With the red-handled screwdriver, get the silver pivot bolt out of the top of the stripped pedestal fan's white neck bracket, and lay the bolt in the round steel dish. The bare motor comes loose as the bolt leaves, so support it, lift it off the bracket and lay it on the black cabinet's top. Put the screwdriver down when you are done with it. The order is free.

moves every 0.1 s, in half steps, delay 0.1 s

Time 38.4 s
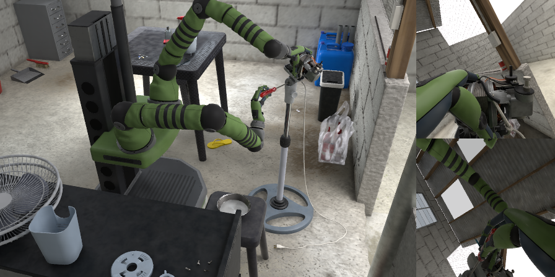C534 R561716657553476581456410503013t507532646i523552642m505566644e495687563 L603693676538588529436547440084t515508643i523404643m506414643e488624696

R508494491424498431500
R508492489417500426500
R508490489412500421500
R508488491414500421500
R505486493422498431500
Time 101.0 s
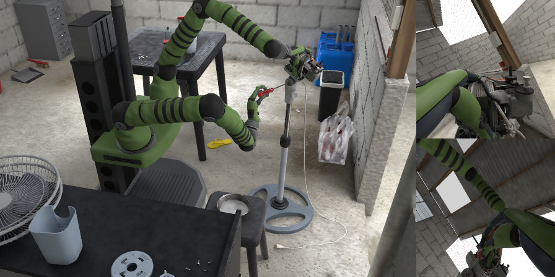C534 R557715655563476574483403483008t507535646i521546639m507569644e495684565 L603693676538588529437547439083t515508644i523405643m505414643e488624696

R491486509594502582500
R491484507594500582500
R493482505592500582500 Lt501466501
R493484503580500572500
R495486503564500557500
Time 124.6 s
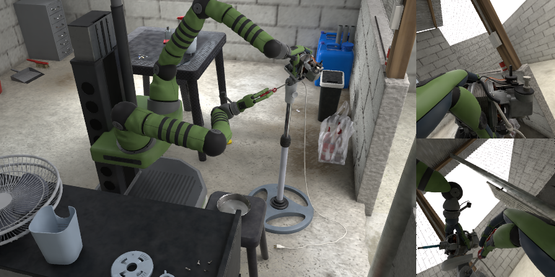C534 R560713659584478549534451420009t507534646i522548641m506569644e497714562 L603693676538588529437548439083t514508643i523405643m506414643e488624696

R506510501444498448500
R508512499427498436500
R509514495415498423500
R511512492408498418500
R514510490404498416500
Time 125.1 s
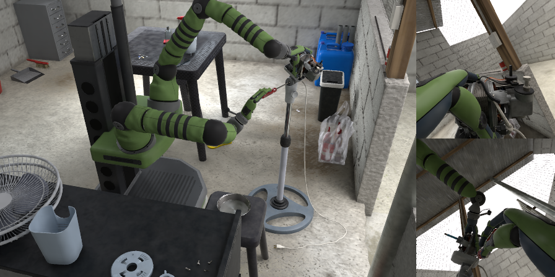C534 R560715658572471562502411455009t508534646i522548641m506568643e497699562 L603693676539588529437548439083t514508643i523405643m506414643e488624696

R516506490404500416500
R516502488402500415500
R516498488402500415500
R516494488402498415500
R516490488402498415500
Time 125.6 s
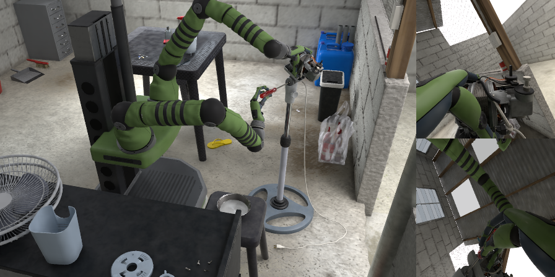C534 R562717657558479579449415515009t508534646i522548641m506568643e495682566 L603693676539588529437548439083t514508643i523405643m506414643e488624696

R516486490404500416500
R513480492404500416500
R511478494404500416500
R509476495402500415500
R506476499402500415500
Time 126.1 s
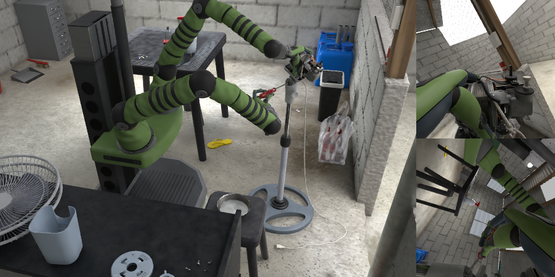C534 R564717654552507585415497553009t508534646i522548641m506568643e483650576 L603693676538588529437548439083t514508643i523405643m506414643e488624696

R504474503402500415500 Lt504467502
R501474504403502413500
R499474508403502413500i499499499
R496476512404502416500
R496478513415502425500
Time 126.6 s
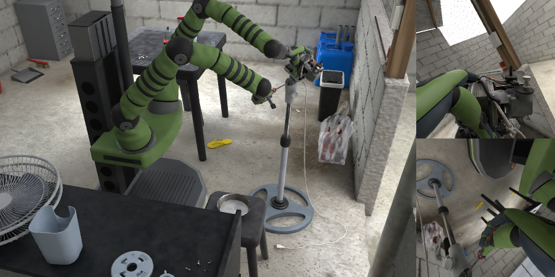C534 R565714653565527571442578524009t508534646i522548641m506568643e462626590 L603693676538588529436548439083t515508644i523405643m506414643e488624696

R494482513425502435500e430452580
R496486512434502443500
R494490513440502448500
R496490513443500450500
R493492515447500451500
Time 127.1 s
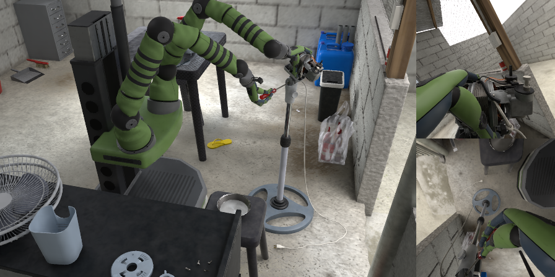C534 R564711654578527556484596476009t508534646i522548640m506568643e447617610 L603693676538588529436548439083t515508644i523405643m506414643e488624696

R496494513447502451500
R493496515444502446500e438532693
R493494515438502443500e439554701
R493494515431502436500e448576694
R493498515424502429500e469596679
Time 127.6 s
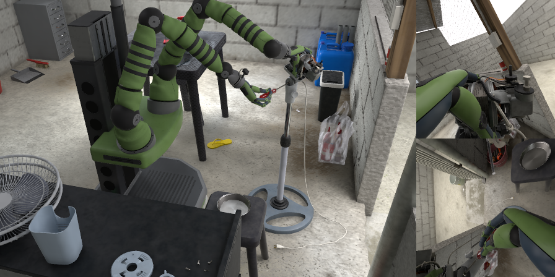C534 R563711656586517547518577439009t508534646i521548640m506568643e435623646 L603693676538588529436548439083t515508644i523405643m506414643e488624696

R492502515419502424500e496606651
R492504513424502431500e511610630
R494504511437502441500
R496504510451500454500
R499504508465500464500
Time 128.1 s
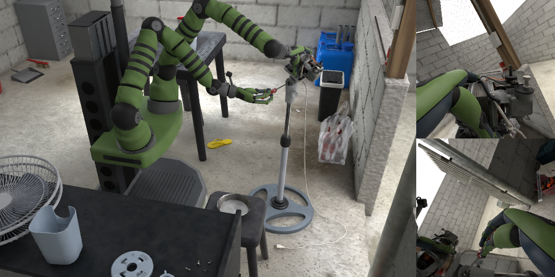C534 R561711657590498543542519411009t508534646i521548640m505568643e434645674 L603693676538588529436548439083t515508644i523405643m506414643e488624696

R499500506481500479500t501525496
hold
hold
hold
R494496497
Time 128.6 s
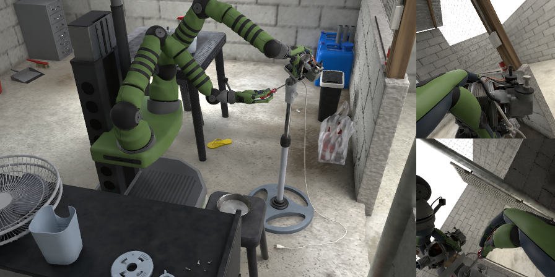C534 R560711658590492543543504410009t507534646i521548640m505569643e435652679 L603693676538588529436548439083t515508644i523405643m506414643e488624696

R487496490i500500501
R482496485
R481498483
R484498485
hold
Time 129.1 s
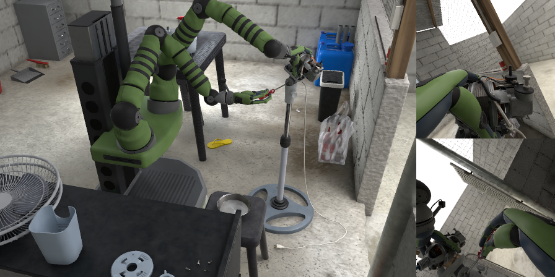C534 R558711655590492543544504410009t506534646i522548641m506569644e434651678 L603693676538588529436547439083t516508644i523405643m506414643e488624696

Lt502467502
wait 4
R496496497t504525496i500500499
hold
hold
hold
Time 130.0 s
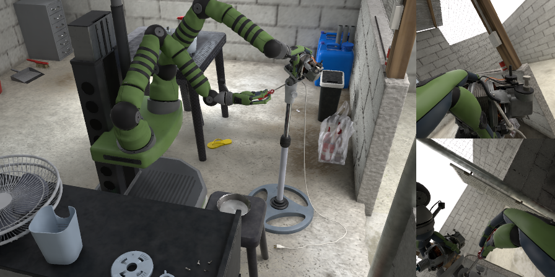C534 R557711655590492543544504410009t507534646i522548640m506568644e434650678 L603693676538588529436547439083t515508644i523405643m506414643e488624696

R498494498516500515500
R499492494532500529500e492424438
R501488492553500547500e488388399
R504488490564500557500e488382374 Lt501467502
R506486491573500564500e490388363
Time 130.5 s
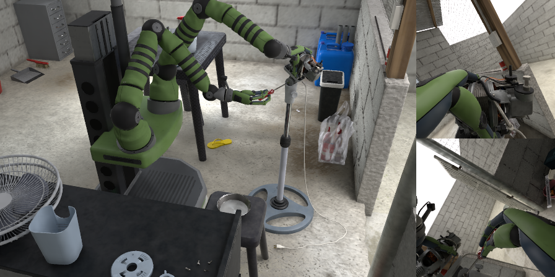C534 R558710654591500542540530414009t507534646i522548640m506568644e432634664 L603693676538588529437547439083t515508644i523405643m506414643e488624696

R508490487574500569500e505398343
R508492487576498569500e527412322
R508494485572498566500
R506494487567498562500
R506496487563498559500
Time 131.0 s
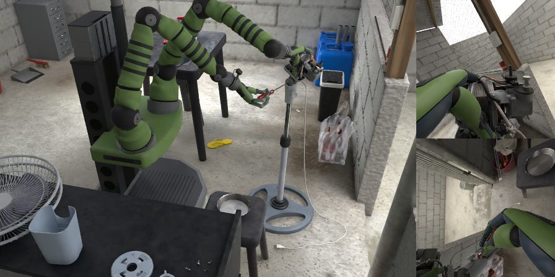C534 R560711652586519548510585448009t507534646i522548640m506568644e438617627 L603693676538588529437547439083t515508644i523405643m506414643e488624696

R506496489562498557500
R508498489564498557500
R508502491565498559500
R508508491574498567500
R507510493585498575500
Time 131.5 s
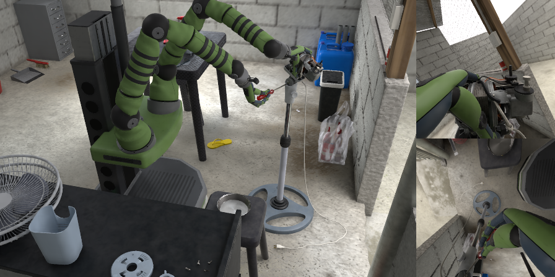C534 R561711650575529560469595493009t507534646i522548640m506569644e451619599 L603693676538588529437548439083t515508644i523405643m506414643e488624696

R507514493594498582500
R507516495596498582500
R503520496598498585500e619604442
R500520500598500583500
R498522502598500585500
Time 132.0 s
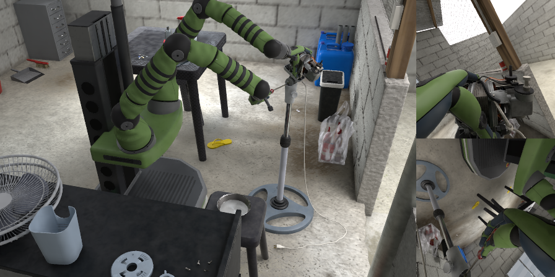C534 R561714650558522579422544544009t507534646i522548640m506568644e473636585 L603693676538588529437548439083t515508644i523405643m506414643e488624696

R497520506598500583500
R494520509598500585500
R490518513598500585500
R488516514598500585500
R486512514598502585500
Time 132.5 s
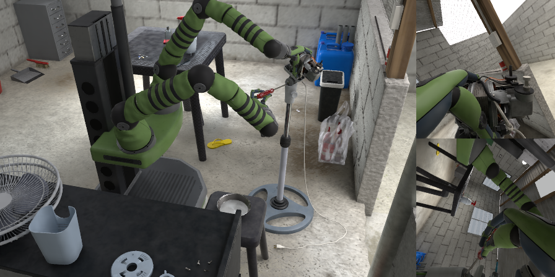C534 R560716652552496586423455545009t507534646i522548640m506568644e490662573 L603693676538588529437548439083t515508644i523405643m506414643e488624696

R485508516598502585500
R485506518597502587500
R485502518598500585500
R485496518596500584500
R485492516596502584500
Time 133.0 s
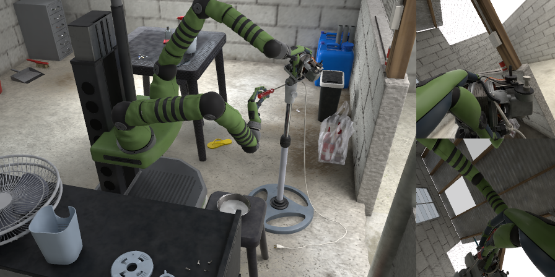C534 R558716654563474573472404489010t507534646i522548640m506568644e496685566 L603693676538588529437547439083t515508644i523405643m506414643e488624696

R488486514595502586500
R488484510595500586500
R491482509592500582500
R491484507578500569500e497598481
R495486503558500552500e493594481
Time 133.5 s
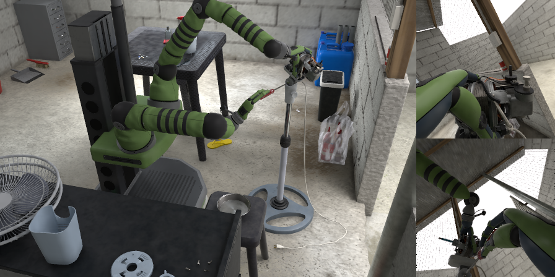C534 R557714655579474555524431432010t507534646i522548640m506568644e497700562 L603693676538588529437547439083t515508644i523405643m506414643e488624696

R500490502533500532500
R501494504
R503496507504500503500
R503498505
hold
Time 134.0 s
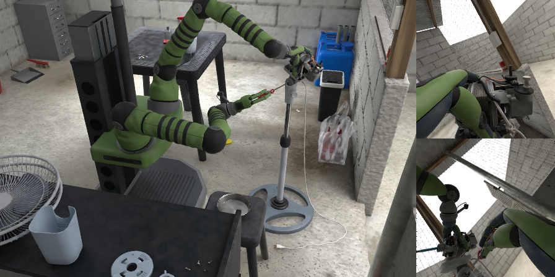C534 R557712656585481549538459417009t507534646i522548640m506568644e496712561 L603693676538588529437547439083t515508644i523405643m506414643e488625696

hold
hold
R498498502500504498500e502510502
R500498502498506498500e501524506
R501498504e499532504
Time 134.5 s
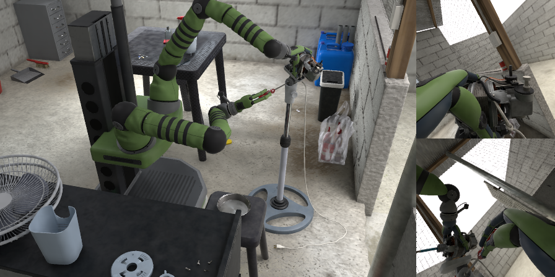C534 R558712656586480547536459416009t507534646i522548640m506568644e497714561 L603693676538588529437547439083t515508644i523405643m506414643e488624696

R501498504e498530502
R501498504
hold
Rt504525497i500501501
hold
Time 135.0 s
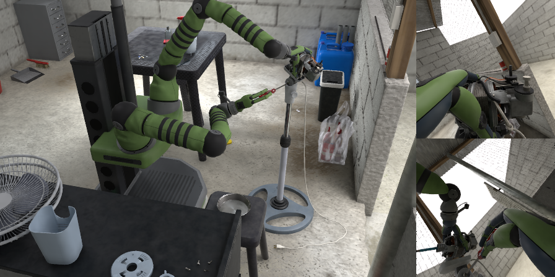C534 R559712657586480546535458416010t507534646i522548640m506568644e496717562 L603693676538588529437547439083t515508644i523405643m506414643e488624696

hold
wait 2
R498498502
hold
hold
R496498497498498500500
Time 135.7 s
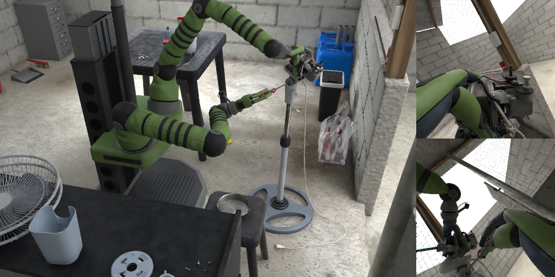C534 R559712657586480546535458416009t507534647i522548641m506568643e497717562 L603693676538588529437547439083t515508644i523405643m506414643e488624696

R496496497498498502500
R496496497498498502500
hold
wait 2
R498498502500498500500
hold
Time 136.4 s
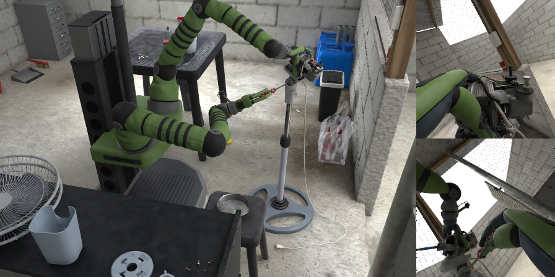C534 R558712657586481548537458417009t507534647i522548641m506568643e496717561 L603693676538588529437547439083t515508644i523405643m506414643e488624696

R500498502
R502498502
R503498505
R503498505
R501496504
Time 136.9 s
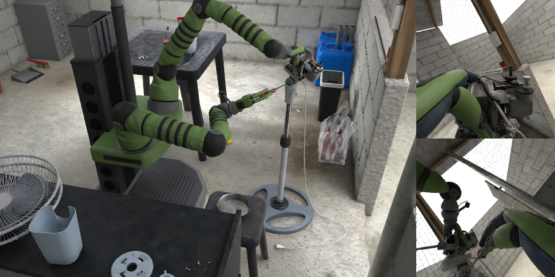C534 R559713658586481548538458417009t507534647i522548641m506568643e496717561 L603693676538588529437547439083t515508644i523405643m506414643e488624696

R502496502
hold
R500498502
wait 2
R502498502
R505498505
R505500505497500495500
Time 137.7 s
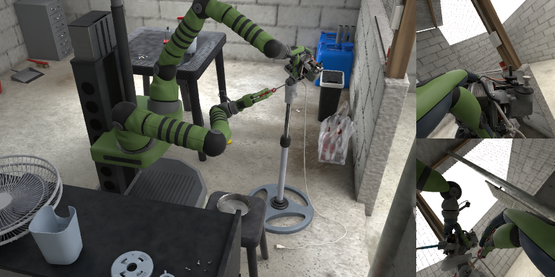C534 R559712658586481548537458417009t507534647i522548641m506568643e496717561 L603693676538588529437547439083t515508644i523405643m506414643e488624696

R503500505489500490500
R501502504479500480500 Lt503468502
R502504502468500473500
R504508501456500460500
R506512501444498448500
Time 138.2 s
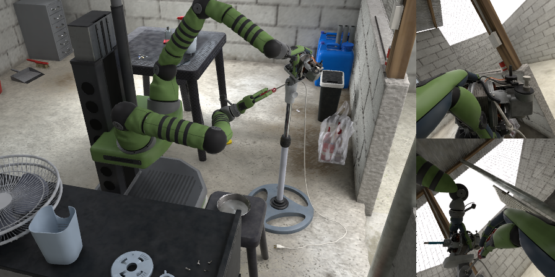C534 R559713658583477551529440426009t508534647i522548641m506568643e497711562 L603693676538588529437548439083t515508644i523405643m506414643e488624696

R508514499427498436500t502525496
R509514495415498423500
R511512492408500418500
R514510490404500416500
R516506490404500416500
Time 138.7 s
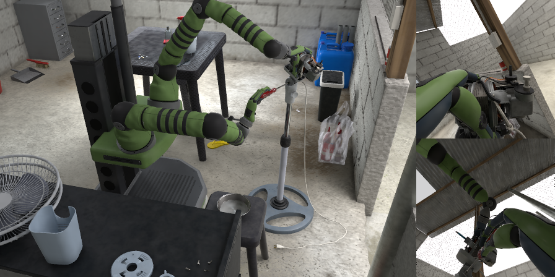C534 R560716658568472568484404476009t507534647i522548641m506568643e497694563 L603693676538588529436548439083t515508644i523405643m506414643e488624696

R516502488403498413500
R516498488402498415500
R516494486402500415500
R516488488404500416500
R516486488404500416500
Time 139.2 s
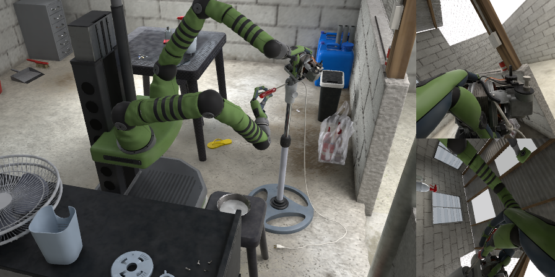C534 R562718655554488583429440537009t507534646i522548641m506568643e492671568 L603693676538588529436548439083t515508644i523405643m506414643e488624696

R513482492404500416500
R511480494402500415500
R509476497402500415500
R506474499404500416500
R504476501417500426500
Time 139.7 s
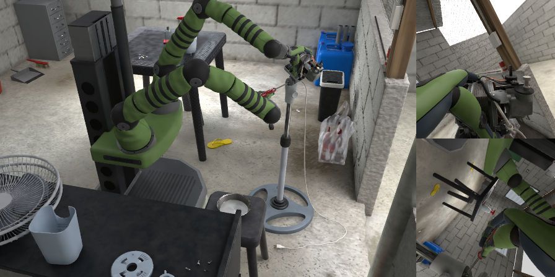C534 R564716653555514582418526550009t507534646i522549641m506568643e479644579 L603693676538588529436548439083t515508644i523405643m506414643e488624696

R502478502431500438500
R501484504449500455500
R499488504463500468500
R494492499479500482500
R487494492489500492500
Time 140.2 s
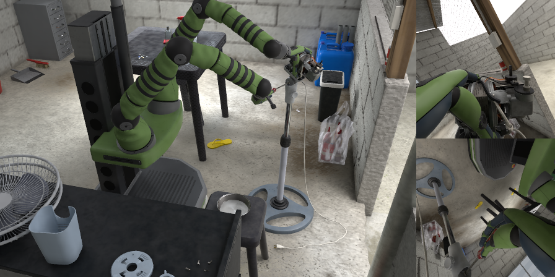C534 R564714653561524575433567533009t507534646i522549641m506568643e468632586 L603693676538588529436548439083t515508644i523405643m506414643e488624696

R482496487
R481498483
R484498487
hold
hold
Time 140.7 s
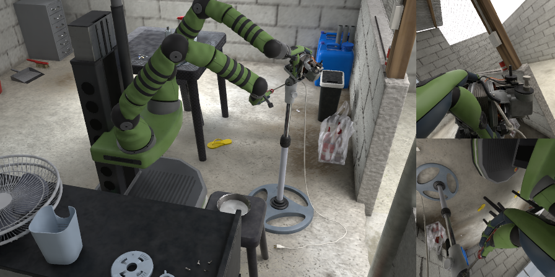C534 R561714650562525575435569531009t507534646i522548641m506568643e464629585 L603693676538588529437547439083t515508644i523405643m506414643e488624696

hold
R498500498516500515500
R498504498533500532500
R498512498560500554500
R498516500580500570500
R496518501592500580500
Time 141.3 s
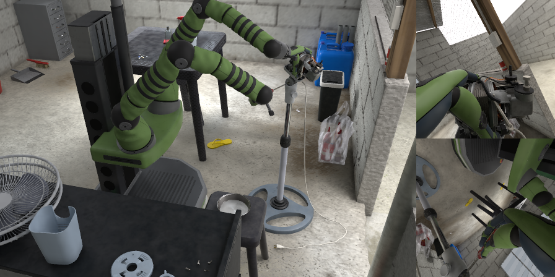C534 R561715650556519581420537547009t507534646i522548641m506568643e474638580 L603693676538588529437547439083t515508644i523405643m506414643e488624696

R493516503596500584500
R491514507596500584500
R488514510598500585500
R488510512598502585500
R486508514598502585500
